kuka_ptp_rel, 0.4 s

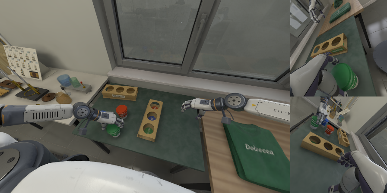R joints 100 53 -124 105 -50 28 125, 505 -149 895, 3 13 -99, 26 96 14, 73, tips 15 3 125, 21 91 126, 4 91 125, -13 91 122, -27 93 108. L joints 77 91 -116 126 93 -27 -42, 328 294 812, 0 0 -100, -45 89 0, 96, tips 15 12 123, 24 -106 124, 6 -107 125, -10 -40 66, -21 -39 60. Torso joints 686. Base. Camera 126 22 1396, 65 19 -74, 28 -96 0

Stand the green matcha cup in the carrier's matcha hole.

R: PTP_REL {A1 -0.03, A2 -0.03, A3 0.02, A4 -0.05, A5 0.02, A6 0.02, A7 -0.01}
R: GRIP(72.5)
L: PTP_REL {A1 -1.03, A2 -1.01, A3 -0.56, A4 -1.04, A5 -0.17, A6 1.55, A7 -0.43}
